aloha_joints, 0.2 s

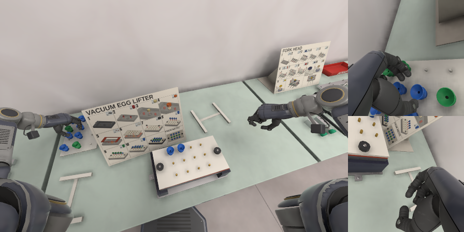R joints 85 75 -82 89 108 -79 -65, 421 -361 193, 1 0 -100, 42 91 1, 7, tips 17 30 107, 18 63 108, 7 43 74, -10 40 66, -21 39 59. L joints 76 61 -66 51 89 -77 -76, 469 525 83, 0 0 -100, -77 64 0, 43, tips 14 -18 124, 24 -75 125, 6 -76 125, -10 -40 66, -21 -39 59. Torso joints 670. Base. Head 0 52. Camera 108 1 674, 61 0 -79, 0 -100 0
[1.331, 1.066, -1.149, 0.882, 1.554, -1.347, -1.326, 0.45, 0.014, -0.018, 0.124, 0.024, -0.075, 0.125, 0.006, -0.076, 0.125, -0.010, -0.040, 0.066, -0.021, -0.039, 0.059, 1.485, 1.304, -1.440, 1.549, 1.879, -1.386, -1.127, 0.08, 0.017, 0.030, 0.107, 0.018, 0.063, 0.108, 0.007, 0.043, 0.074, -0.010, 0.040, 0.066, -0.021, 0.039, 0.059, 0.670, 0.000, 0.000, 0.000, 0.000, 0.909]

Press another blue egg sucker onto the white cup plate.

[1.333, 1.066, -1.149, 0.889, 1.552, -1.346, -1.321, 0.45, 0.014, -0.017, 0.124, 0.024, -0.075, 0.125, 0.006, -0.076, 0.125, -0.010, -0.040, 0.065, -0.021, -0.039, 0.059, 1.484, 1.304, -1.440, 1.549, 1.879, -1.386, -1.127, 0.08, 0.017, 0.030, 0.107, 0.018, 0.063, 0.108, 0.007, 0.043, 0.073, -0.010, 0.040, 0.066, -0.021, 0.039, 0.059, 0.670, 0.000, 0.000, 0.000, -0.001, 0.907]
